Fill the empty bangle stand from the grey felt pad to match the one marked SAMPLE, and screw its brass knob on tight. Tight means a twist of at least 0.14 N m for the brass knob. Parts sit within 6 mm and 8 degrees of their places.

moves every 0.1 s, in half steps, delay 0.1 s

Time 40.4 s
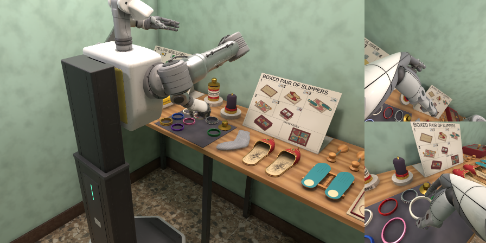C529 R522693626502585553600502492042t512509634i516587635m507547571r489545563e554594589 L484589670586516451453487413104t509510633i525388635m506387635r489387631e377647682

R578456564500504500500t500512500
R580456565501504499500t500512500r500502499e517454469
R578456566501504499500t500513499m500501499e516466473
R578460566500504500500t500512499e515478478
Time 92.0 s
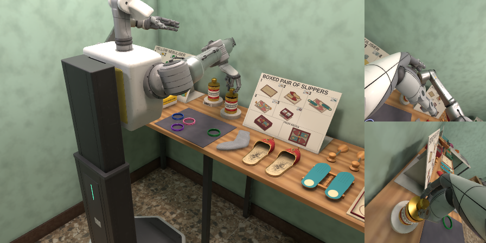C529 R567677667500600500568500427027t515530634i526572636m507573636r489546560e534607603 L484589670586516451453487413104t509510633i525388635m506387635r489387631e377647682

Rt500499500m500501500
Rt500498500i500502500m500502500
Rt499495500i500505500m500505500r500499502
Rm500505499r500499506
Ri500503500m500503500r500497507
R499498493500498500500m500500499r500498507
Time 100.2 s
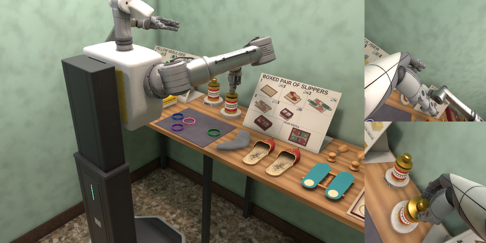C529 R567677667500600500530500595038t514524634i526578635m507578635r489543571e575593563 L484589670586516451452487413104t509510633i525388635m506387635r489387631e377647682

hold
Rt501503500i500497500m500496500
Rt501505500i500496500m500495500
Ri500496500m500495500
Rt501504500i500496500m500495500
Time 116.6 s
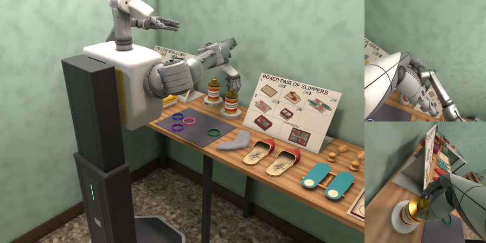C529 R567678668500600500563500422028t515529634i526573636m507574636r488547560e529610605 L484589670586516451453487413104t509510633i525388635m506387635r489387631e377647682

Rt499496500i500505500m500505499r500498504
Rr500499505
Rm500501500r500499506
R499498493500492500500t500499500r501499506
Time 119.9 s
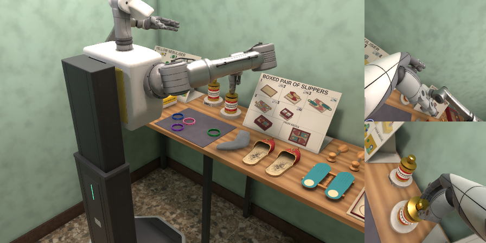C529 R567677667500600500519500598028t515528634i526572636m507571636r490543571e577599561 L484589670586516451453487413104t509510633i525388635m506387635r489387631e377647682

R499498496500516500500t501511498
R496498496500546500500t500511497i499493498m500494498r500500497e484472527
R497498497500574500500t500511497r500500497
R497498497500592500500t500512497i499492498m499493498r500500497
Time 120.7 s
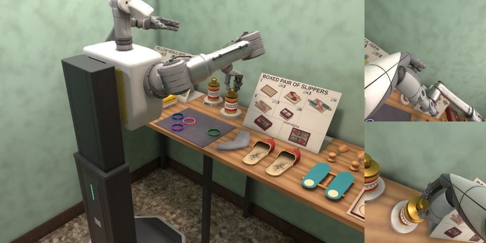C529 R567678667499600501590501544025t515529634i526571635m506570635r490544564e567591575 L484589670586516451453487413104t509510633i525388635m506387635r489387631e377647681

R497496500499606499500t500515496i499493498m500494497
R499496501499608499500t500515496r499501498
R500496500499606499500t500515496
R499496499499586499500t500515496m500494498r500501499
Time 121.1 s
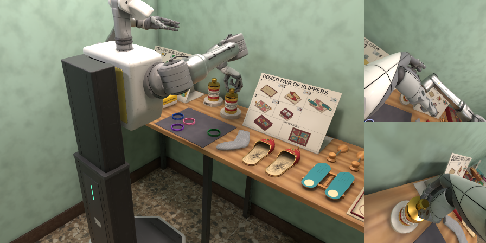C529 R567678667499600500595501470024t515529634i526570635m506570635r489545561e553597591 L484589670586516451453487413104t509510633i525388635m506387635r489387631e377647682

R499496499499564499500t500515496r500501499
R500496500501552499500t500514496
R500496500501550499500t500514496
R500496497501538499500t500514496
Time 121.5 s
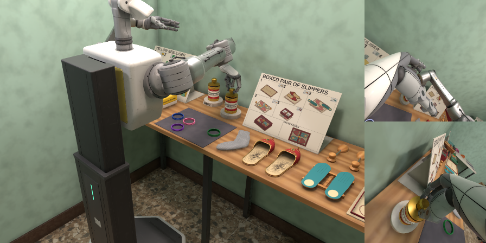C529 R567678668499600500572501431024t515530634i526571635m506570635r489546560e539605601 L484589670586516451453487413104t509510633i525388635m506387635r489387631e377647682

R497498494t500514496
Rt500513496i498492498
Rt500513496
R500496494500502500500t499513496
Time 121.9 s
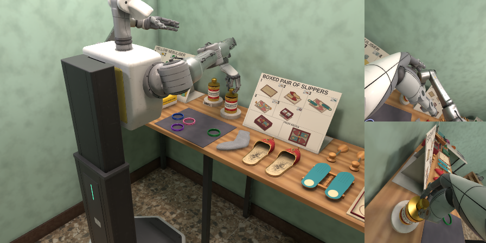C529 R567678668500600500563500422024t515530634i526571635m506571635r489546560e529610605 L484589670586516451452487413104t509510633i525388635m506387635r489387631e377647682

Rt499513497
Rt499514497
Rt499513497
R499498490t499513496
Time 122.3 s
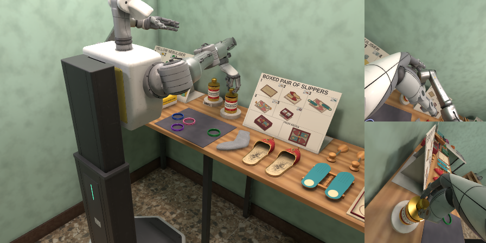C529 R567678668500600499562500422024t515530634i526571636m506571635r489546560e525612607 L484589670586516451452487413104t509510633i525388635m506387635r489387631e377647682

Rt499513496
Rt499513496
Rt499513496
Rt499513496
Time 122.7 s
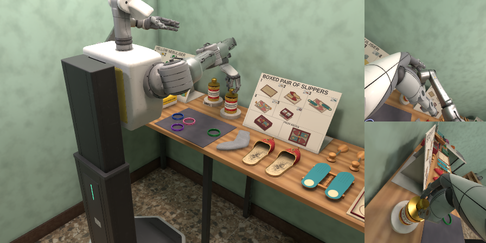C529 R567678668500600499562500422024t515530634i526571636m506570635r489546560e528611606 L484589670586516451453487413104t509510633i525388635m506387635r489387631e377647682

Rt499507499i499496499m500496499
Rt500500501i500499500m500499500
Rt500499500i500501500m500501500
hold
Rt500499499i500501499m500500499
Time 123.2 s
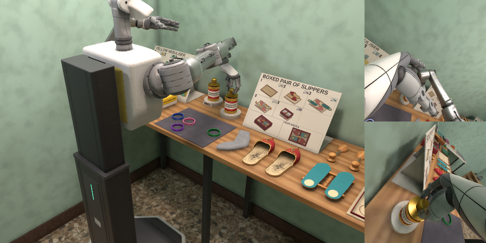C529 R567678668500600499562500422027t515529634i526572636m506572636r489546560e528611606 L484589670586516451452487413104t509510633i525388635m506387635r489387631e377647682

Ri500501500m500500499
Rt499495500i500505500m500504499r500500501
Rt499496500m501505499r500498505
Rm501505500r500499506
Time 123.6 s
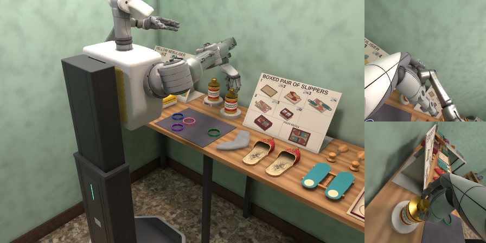C529 R567678668500600500562500422033t515526634i526575636m506575635r489546561e528611606 L484589670586516451453487413104t509510633i525388635m506387635r489387631e377647682

Rm501502500r500499506
R499498493500492500500r500499506
R499498493500480500500m500499500r500499505
R500496492501470499500t500500501
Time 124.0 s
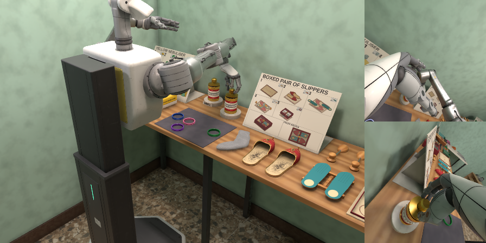C529 R567678668500600499565500424038t514524634i526577635m507579635r489544569e529610606 L484589670586516451452487413104t509510633i525388635m506387635r489387631e377647682

R500496492503466500500
R499496493501466501500
R497498494499468501500
R497498497499454501500
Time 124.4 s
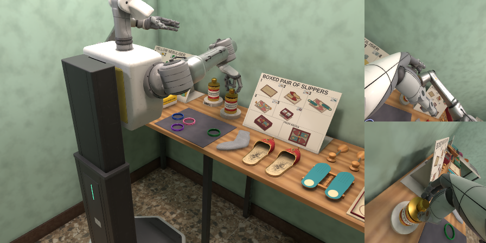C529 R567678668500600500580500440037t514524634i526577635m507578635r489544571e542604599 L484589670586516451452487413104t509510633i525388635m506387635r489387631e377647682

R500498497500428500500
R503496494501408501500
R502496493501400501500
R500498494500398503500
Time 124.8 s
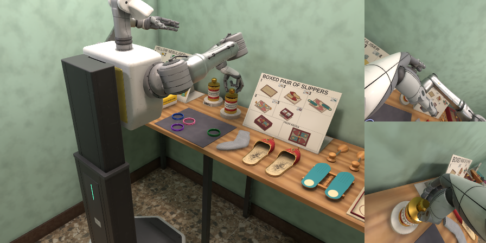C529 R567678668500600500600500491037t514524635i526577635m507578635r489544571e553596591 L484589670586516451452487413104t509510633i525388635m506387635r489387631e377647682

R499498496499400501500
R499498496501400501500
R500498497501400501500
R501498496501402501500
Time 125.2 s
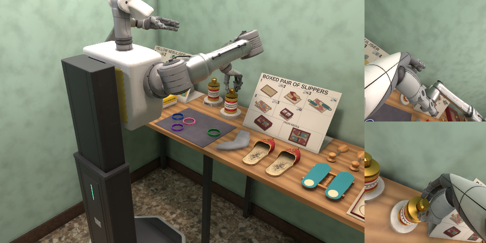C529 R566678667501600499580500559037t514524635i526577635m507578635r489544571e565590577 L484589670586516451452487413104t509510633i525388635m506387635r489387631e377647681

R501498496501404504500
R504498496503420503500
R506498497504456501500
hold
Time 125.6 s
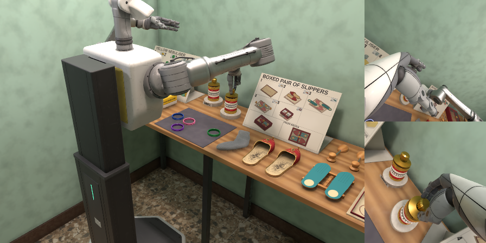C529 R567678667501600499532500595037t514524635i526577635m507578635r489544571e575595564 L484589670586516451452487413104t509510633i525388635m506387635r489387631e377647681

hold
hold
Rt501504500i500497500m500498500
Rt501506500i500495500m500495500
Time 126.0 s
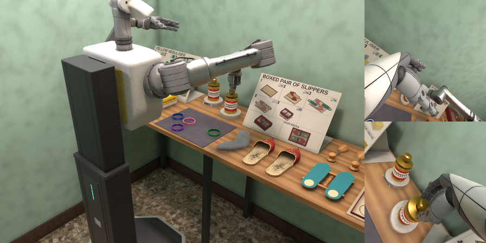C529 R566678667500600500530500595037t514524635i526577635m507578635r489544571e576596562 L484589670586516451452487413104t509510633i525388635m506387635r489387631e377647681

Rt501506500i500495500
Rt501505500i500495500m500495500
Rt500500499i500494500m500495500
Ri500500499
Rt500504499i499498499m500499500
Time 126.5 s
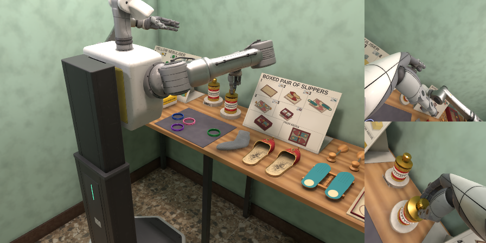C529 R567678667500600500530500595027t515529635i526573636m507572635r489544571e576596562 L484589670586516451452487413104t509510633i525388635m506387635r489387631e377647681

Rt501512498i499496499m500498499r500500499
Rt501514497i499494499m500497498r500500497
Rt501513497m500496498
R499498499500514500500t501512497i499493498m500495498r500500497e496506510
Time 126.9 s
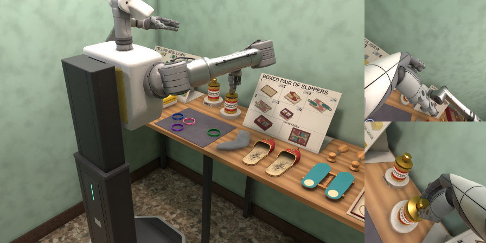C529 R567678667500600500530500595025t515530634i526572636m507572635r489544570e576596562 L484589670586516451452487413104t509510633i525388635m506387635r489387631e377647681

R497498497499550501500t501512497r500500497e485500528
R499498499500582500500t501513497i499493498r500500497
R497498500501602499500t501514496i499492498m499494498r500501497
R497496500500612497500t501516496i499491498m499493498r500501497
